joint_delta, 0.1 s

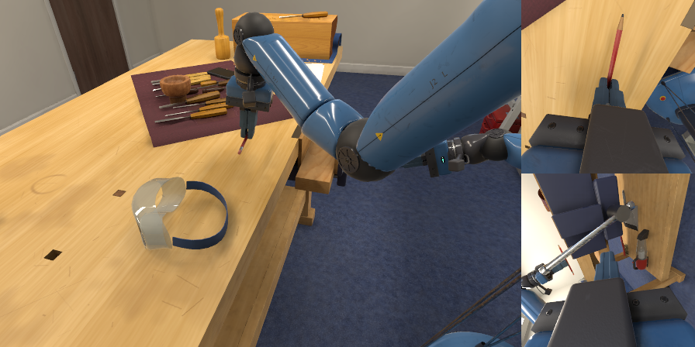R joints -4 -15 98 66 -43 13, 477 -52 761, 65 66 -37, -26 -26 -93, 0. L joints 9 29 90 -1 -110 -48, 612 306 887, 15 4 -99, -62 -78 -13, 6. Torso joints 618. Camera -47 595 1253, 75 -36 -56, -45 -89 -3

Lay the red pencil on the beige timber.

R500500500500500500501 L445495504507493543495
